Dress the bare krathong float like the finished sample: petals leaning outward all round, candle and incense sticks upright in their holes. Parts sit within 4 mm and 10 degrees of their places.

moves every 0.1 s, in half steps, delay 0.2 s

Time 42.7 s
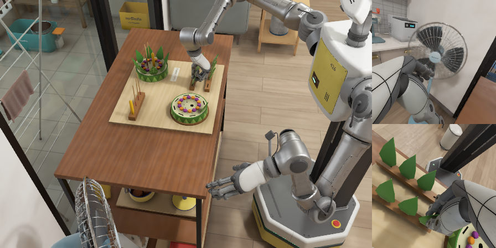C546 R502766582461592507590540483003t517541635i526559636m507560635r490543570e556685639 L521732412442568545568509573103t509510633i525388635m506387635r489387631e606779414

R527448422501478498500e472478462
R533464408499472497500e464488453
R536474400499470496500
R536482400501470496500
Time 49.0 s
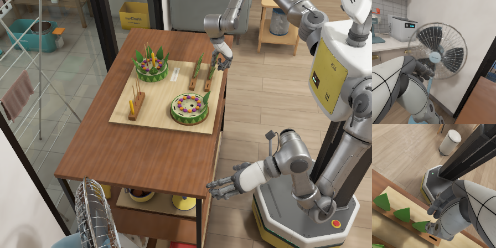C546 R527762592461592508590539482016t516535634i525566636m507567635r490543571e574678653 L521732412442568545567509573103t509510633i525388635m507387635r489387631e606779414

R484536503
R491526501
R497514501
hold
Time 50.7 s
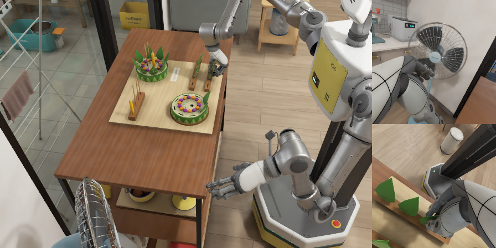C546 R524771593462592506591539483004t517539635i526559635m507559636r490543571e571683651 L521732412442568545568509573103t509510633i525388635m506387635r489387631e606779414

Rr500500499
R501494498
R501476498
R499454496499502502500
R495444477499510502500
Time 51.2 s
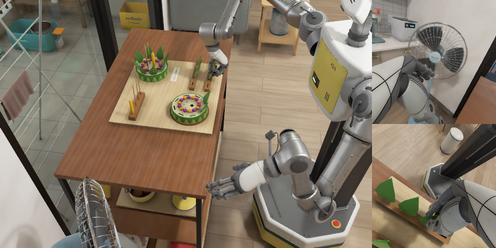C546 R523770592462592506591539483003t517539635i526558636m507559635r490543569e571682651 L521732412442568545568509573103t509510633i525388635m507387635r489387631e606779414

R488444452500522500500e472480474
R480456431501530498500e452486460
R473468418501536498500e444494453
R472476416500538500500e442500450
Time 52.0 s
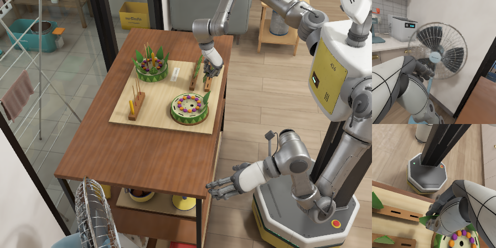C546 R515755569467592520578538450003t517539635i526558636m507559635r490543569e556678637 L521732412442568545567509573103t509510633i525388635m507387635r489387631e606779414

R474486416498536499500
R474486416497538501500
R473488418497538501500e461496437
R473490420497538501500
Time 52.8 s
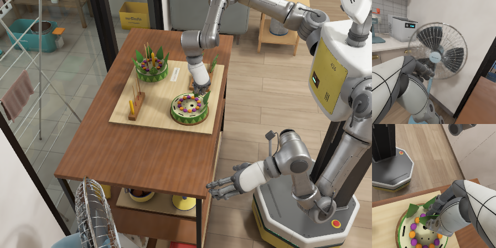C546 R504750535484593534541538417003t517539635i526558636m507559635r490543569e539677611 L521732412442568545567509573103t509510633i525388635m507387635r489387631e606779414

R479532439497530501500
R489538463497518501500
R496536486499508502500
R499522502
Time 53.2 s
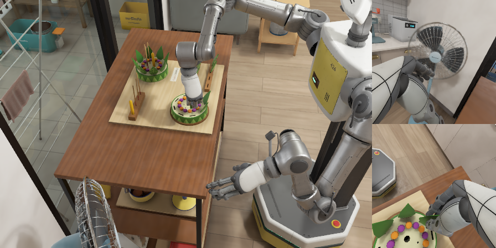C546 R499755520492593536521537409003t517539635i526558636m507559635r490543569e534680600 L521732411442568545567509573103t509510633i525388635m507387635r489387631e606779414

R503508505
R503500503
hold
hold
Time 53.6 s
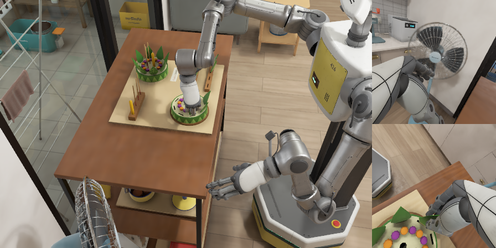C546 R499759520493593536519537409003t517539635i526558636m507559635r490543569e534681600 L521732412442568545567509573103t509510633i525388635m507387635r489387631e606779414

R504500499500496500500
R505502497503496499500
R504504499
R504506501500498500500
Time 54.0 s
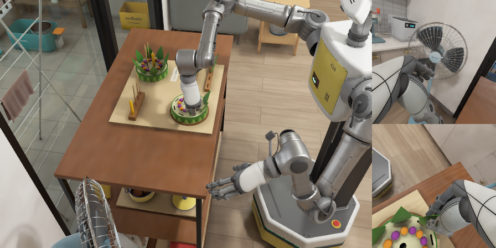C546 R499759520492593537521538410003t517539635i526558636m507559635r490543569e533682599 L521732412442568545567509573103t509510633i525388635m507387635r489387631e606779414

R504512501
R502514501
R501510503
hold
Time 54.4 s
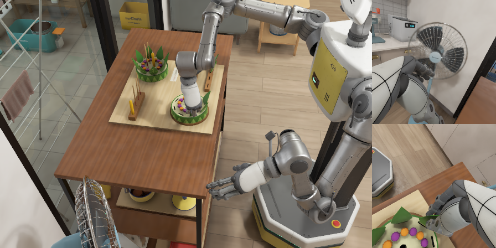C546 R499762519492593537521538410003t517539635i526558636m507559635r490543569e533683598 L521732412442568545568509573103t509510633i525388635m506387635r489387631e606779414

hold
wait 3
R503498503
hold
hold
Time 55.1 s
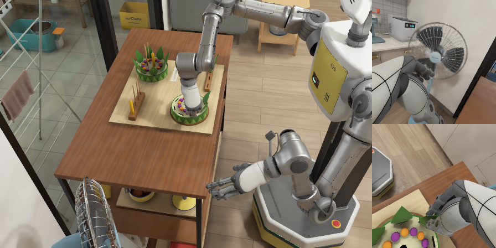C546 R499762519492593537521538410003t517539635i526558636m507559635r490543569e533683599 L521732412442568545568509573103t509510633i525388635m506387635r489387631e606779414

hold
R501508503
R501516503
R502518501
R502514501
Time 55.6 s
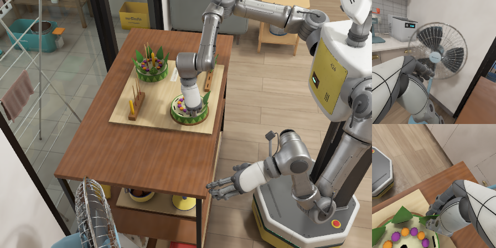C546 R499764520492593537521538410003t517539635i526558636m507559635r490543569e533684599 L521732412442568545567509573103t509510633i525388635m507387635r489387631e606779414

Rt500501500
Rt500499500i500501500m500501500
hold
Rt500499500i500502500m500502500
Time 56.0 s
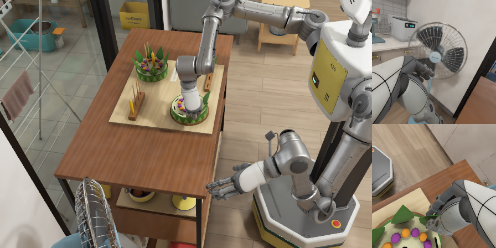C546 R499766520492593537521538410003t517539635i526558636m507559635r490543569e533686599 L521732412442568545568509573103t509510633i525388635m507387635r489387631e606779414

Rt500498500
Rt500497500i500505500m500504500r500500501
Rt499496500i500506500m500505500
Rt500498500
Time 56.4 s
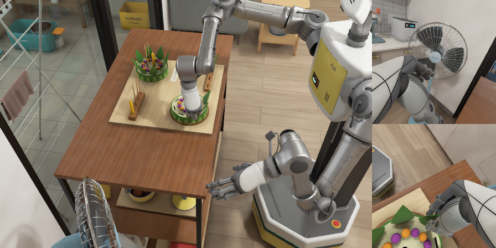C546 R499766520492593537521538410007t516537635i526560636m507561635r490543569e533686599 L521732412442568545568509573103t509510633i525388635m506387635r489387631e606779414

Rr500500501
hold
hold
R502496501
R504478493
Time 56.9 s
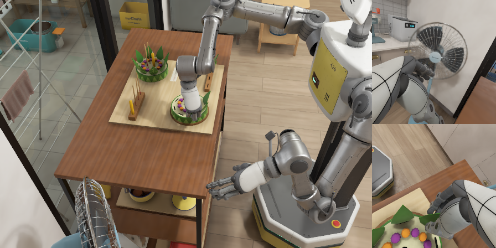C546 R499766520492593537521538410015t516535635i526566636m507566635r490543571e533686599 L521732412442568545568509573103t509510633i525388635m507387635r489387631e606779414

R507454485
R511430487500496500500e504462489
R513418500500490500500e508454496
R514432534500480500500
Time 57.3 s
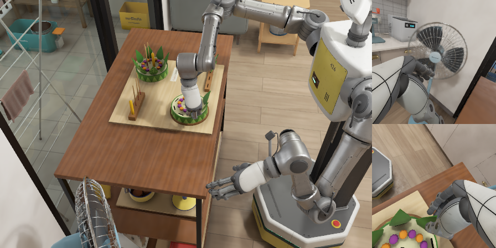C546 R500758517492593537522538410015t516535635i526566636m507566635r490543571e533681598 L521732412442568545567509573103t509510633i525388635m506387635r489387631e606779414

R516460570500468500500
R515484591502464501500
R515494597503462499500
R516498595503462499500e526504563
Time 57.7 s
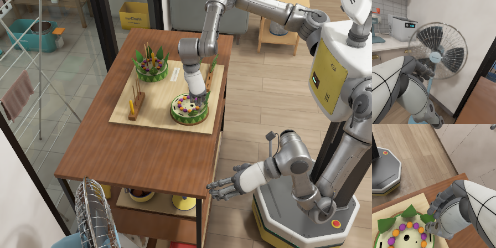C546 R503748529484593534539538416015t516535635i526566636m507566635r490543571e538676607 L521732412442568545568509573103t509510633i525388635m506387635r489387631e606779414

R517502593501462498500e531500562
R516506595500462500500
R515508597502462501500
R515510597502462501500
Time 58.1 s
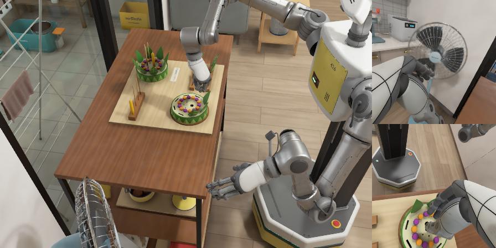C546 R505748548475593528561538430015t516535635i526566636m507566635r490543571e545676622 L521732412442568545568509573103t509510633i525388635m506387635r489387631e606780414

R514510597503462499500
R514512597503462499500
R514512597502462501500e541500549
R515514597502462501500
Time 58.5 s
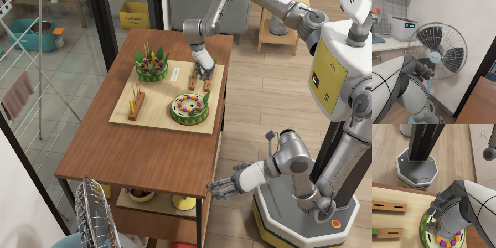C546 R508750567467592521577539450015t516535635i526566636m507566635r490543571e554678635 L521732412442568545568509573103t509510633i525388635m507387635r489387631e606779414

R514514595502464501500
R511520592502464501500
R508524582502468501500
R504528560502478501500
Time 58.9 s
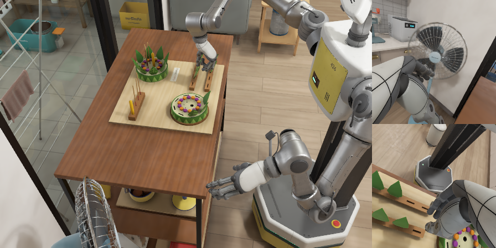C546 R510754587462592511588539472015t516535635i526566636m507566635r490543571e564678645 L521732412442568545568509573103t509510633i525388635m507387635r489387631e606779414

R502526534500486500500
R500516513
hold
R502498501502500501500
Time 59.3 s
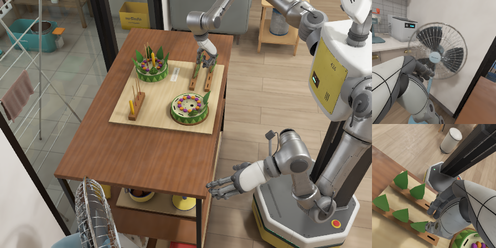C546 R510759595461592506590539483015t516535635i526566636m507566635r490543571e568680649 L521732412442568545568509573103t509510633i525388635m506387635r489387631e606779414

hold
R502500501
R496514501
R489528501
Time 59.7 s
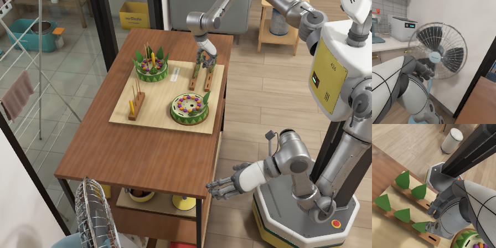C546 R510759595461592507590540483015t516535635i526566636m507566635r490543571e568680649 L521732412442568545568509573103t509510633i525388635m507387635r489387631e606779414

R485540501e476516484
R482544503
R485536501502500501500
R491526501
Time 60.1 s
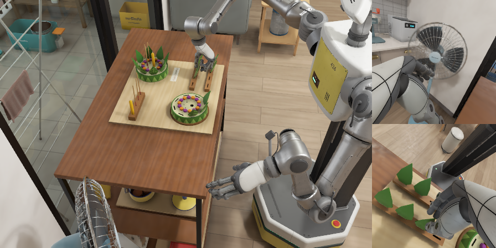C546 R507767596461592507590539483015t516535635i526566636m507566635r490543571e564683647 L521732412442568545567509573103t509510633i525388635m507387635r489387631e606779414

R496512499
hold
hold
Rt501504500i500497500m499498500
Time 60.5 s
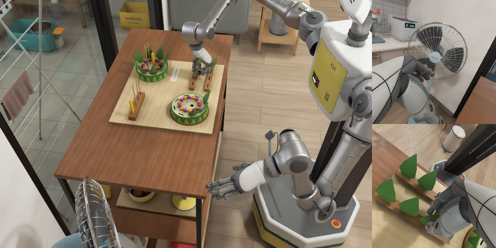C546 R505771596461592508590539483015t516535635i526566636m507566635r490543571e563685646 L521732412442568545567509573103t509510633i525388635m507387635r489387631e606779414

Rt501507500i500494500m499495500
Rt501507500i500494500m500495500
Rt501506500i500494500m500495500
Rt501506500i500494500m500495500
Rt500502499i500499499m500499499
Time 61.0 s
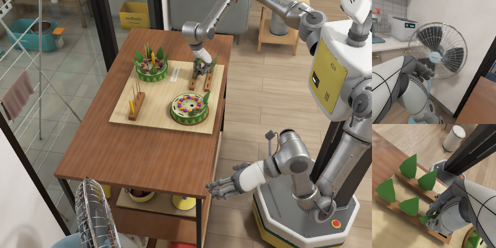C546 R505771596461592508590540483003t517541635i526560636m507561636r490543571e563685646 L521732412442568545568509573103t509510633i525388635m507387635r489387631e606779414

Ri499500499r500500499
hold
hold
hold
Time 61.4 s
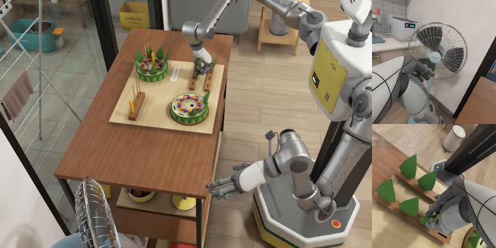C546 R505771596461592508590539483003t517541635i526560636m507561635r490543570e563685646 L521732412442568545568509573103t509510633i525388635m507387635r489387631e606779414

hold
R501498498
R501498496
hold
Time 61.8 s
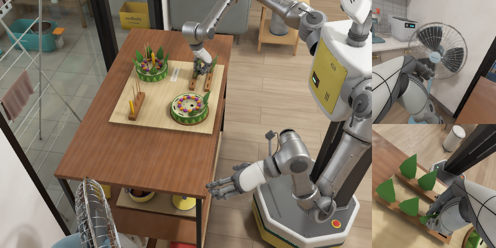C546 R505771596461592508590540483003t517541635i525560636m507561635r490543570e563685646 L521732412442568545568509573103t509510633i525388635m506387635r489387631e606779414

hold
hold
R502474501
R503452499498498499500
